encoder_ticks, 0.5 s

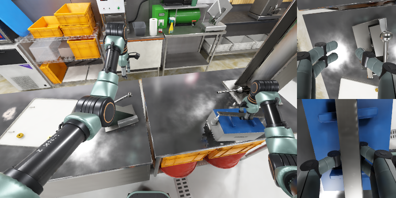R joints 25 38 77 25 -101 170, 525 -539 151, 4 -18 -98, -100 0 -4, 0, tips 0 -5 141, 12 6 143, -12 2 141. L joints 62 -13 57 -8 -110 8, 692 121 323, 17 0 -99, -99 -2 -17, 30, tips 0 24 145, 12 -23 147, -12 -23 147. Torso joints 844. Base. Head 0 49. Camera 134 -3 753, 65 0 -76, 0 -100 0
2336,2478,2923,2333,903,3982,0,0,-5,141,12,6,143,-12,2,141,2758,1903,2696,1955,799,2143,30,0,24,145,12,-23,147,-12,-23,147,844,0,0,2048,2047,2606

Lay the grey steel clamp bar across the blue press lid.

2335,2477,2920,2332,907,3982,0,0,13,131,12,-8,137,-12,-8,136,2757,1904,2698,1956,798,2143,30,0,24,145,12,-23,147,-12,-23,147,845,0,0,2048,2047,2606
